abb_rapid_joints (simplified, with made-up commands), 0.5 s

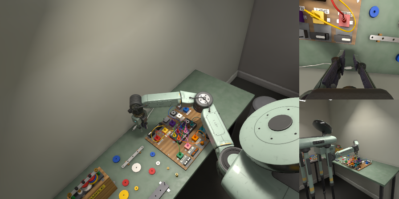R joints 40 105 -86 86 -75 94 42, 785 44 88, 1 1 -100, -9 100 1, 24. Torso joints 582. Base. Camera 157 437 1129, 53 -42 -73, -72 -68 -14
MoveAbsJ [39.9,105.1,-86.5,85.8,-75.1,94.0,41.7], v10, fine, tool0;
g_MoveTo 23.5;
Set_torso [582.0];
Set_base [0.0,0.0,0.0];

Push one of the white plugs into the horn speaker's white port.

MoveAbsJ [39.3,103.1,-85.2,83.6,-81.1,95.1,-12.4], v60, fine, tool0;
Set_base [-0.1,-0.1,0.0];
